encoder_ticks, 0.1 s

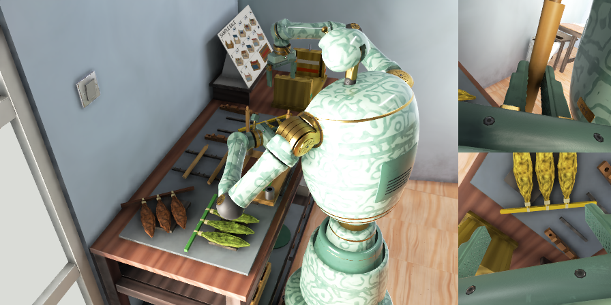R joints 117 20 -87 88 148 -123 -65, 504 -68 281, -1 0 -100, 6 100 0, 110. L joints 22 47 -31 127 146 -67 -56, 316 61 185, -23 -97 0, -97 23 0, 16. Torso joints 257. Base. Camera -717 1042 1156, 66 -45 -60, -59 -81 -5
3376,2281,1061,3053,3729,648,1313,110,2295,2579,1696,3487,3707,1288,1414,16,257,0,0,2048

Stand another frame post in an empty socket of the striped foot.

3376,2280,1061,3053,3729,648,1313,110,2284,2572,1693,3471,3707,1276,1396,0,257,0,0,2048
